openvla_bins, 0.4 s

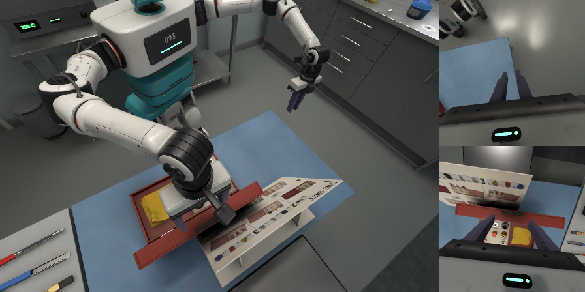R -40 167 494, 2 60 80, -86 42 -29, 96. L 338 -176 929, -5 56 82, 88 -37 31, 24. Base. Camera 783, 2 -55 -83

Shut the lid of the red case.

133 134 126 128 128 128 192 128 128 128 128 128 128 48 128 128 128
